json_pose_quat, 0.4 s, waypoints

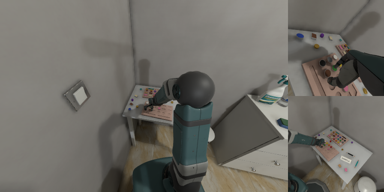R 546 18 46, 0 0 -100, 100 1 0, 20, tips 15 22 124, 15 72 125, 6 43 73. Base. Camera 22 161 687, 72 -11 -68, -15 -99 0
{"arm": {"position": [0.546, 0.018, 0.046], "rotation": [0.002, 0.705, 0.710, 0.000], "gripper": 0.020, "thumb": [0.015, 0.022, 0.124], "index": [0.015, 0.072, 0.125], "middle": [0.006, 0.043, 0.073]}, "base": [0.000, 0.000, 0.000]}

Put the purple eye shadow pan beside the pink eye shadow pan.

{"arm": {"position": [0.635, -0.113, 0.059], "rotation": [0.014, 0.762, 0.647, -0.017], "gripper": 0.022, "thumb": [0.015, 0.021, 0.124], "index": [0.015, 0.073, 0.125], "middle": [0.006, 0.043, 0.074]}}
